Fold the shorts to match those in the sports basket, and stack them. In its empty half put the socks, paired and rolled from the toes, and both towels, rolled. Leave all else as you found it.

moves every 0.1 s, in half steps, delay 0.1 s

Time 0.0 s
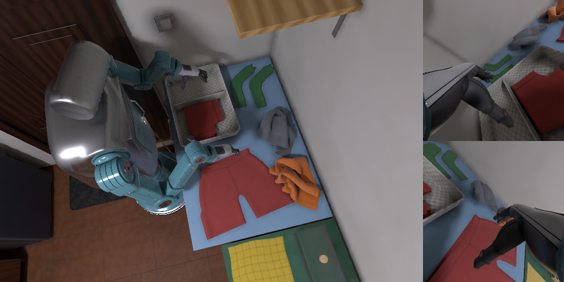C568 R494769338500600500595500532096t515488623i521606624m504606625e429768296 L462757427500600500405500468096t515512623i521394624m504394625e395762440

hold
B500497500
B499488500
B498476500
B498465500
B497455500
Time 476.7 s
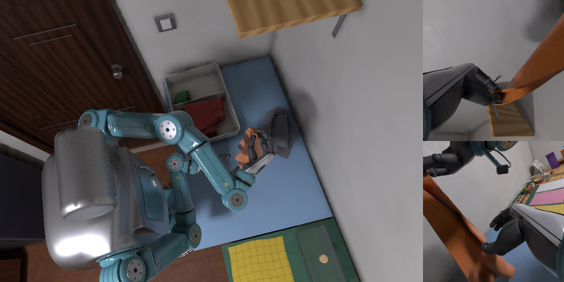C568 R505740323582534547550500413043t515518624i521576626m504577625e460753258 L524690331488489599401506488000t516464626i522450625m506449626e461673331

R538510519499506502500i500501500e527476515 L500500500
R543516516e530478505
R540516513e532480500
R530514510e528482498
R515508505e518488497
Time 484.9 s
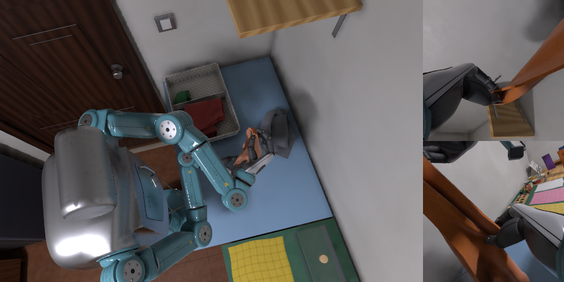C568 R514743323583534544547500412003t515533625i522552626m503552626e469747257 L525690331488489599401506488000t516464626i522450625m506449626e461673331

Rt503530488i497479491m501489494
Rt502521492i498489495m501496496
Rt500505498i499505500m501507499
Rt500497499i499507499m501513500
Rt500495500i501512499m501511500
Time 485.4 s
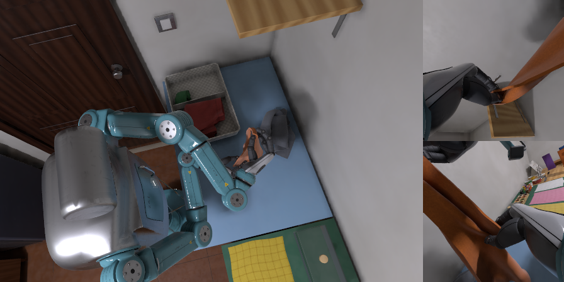C568 R514743323583534544547500412009t515534625i521557626m504558625e469748257 L524690331488489599401506488000t516464626i522450625m506449626e461673331

Rt500494499i501511498m501509499
Ri500508499m501502499
Rt500499500i500501500
Ri500501501m500501501
Rt501506499i500499500m499500500
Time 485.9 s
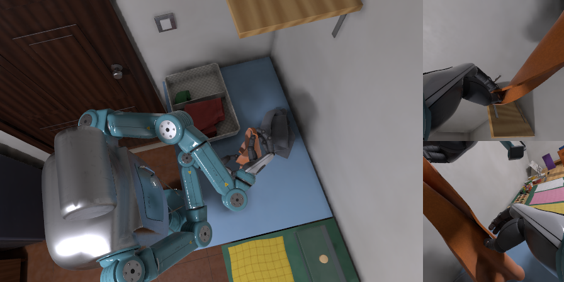C568 R514743323583534544547500412022t515528624i521566625m505565625e469748257 L524690331488489599401506488000t516464626i522450625m506449626e461673331

Rt501513497i500495499m500498499
Rt500499500i500498500m500498500
Rt500501500i500499500m500499500
Rt499493502i500501501m500500501
Rt500496501
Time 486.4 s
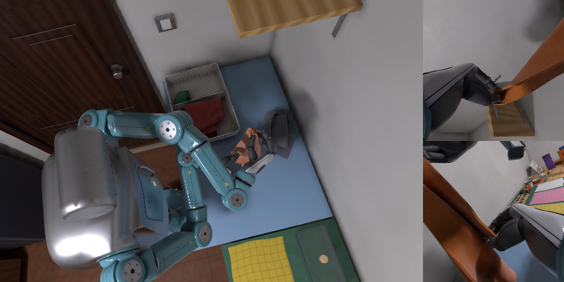C568 R514743323583534544547500412016t515533623i521564625m504564625e469748257 L524690331488489599401506488000t516464626i522450625m506449626e461673331

hold
hold
hold
hold
hold
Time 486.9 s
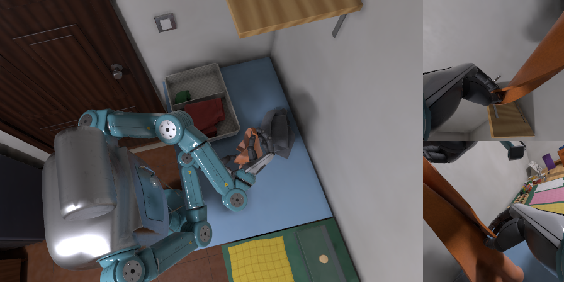C568 R514743323583534544547500412020t515529624i521564626m504564625e469748257 L524690331488489599401506488000t516464626i522450625m506449626e461673331

hold
hold
hold
hold
hold
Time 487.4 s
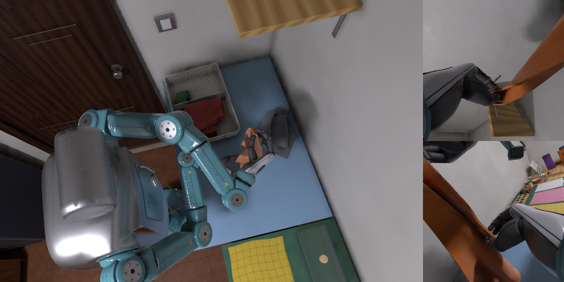C568 R514743323583534544547500412020t515529624i521564626m504564625e469748257 L524690331488489599401506488000t516464626i522450625m506449626e461673331

hold
hold
hold
hold
hold
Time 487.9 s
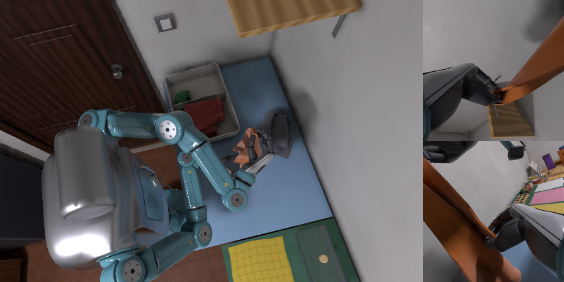C568 R514743323583534544547500412020t515529624i521564626m504564625e469748257 L524690331488489599401506488000t516464626i522450625m506449626e461673331

hold
hold
hold
hold
hold
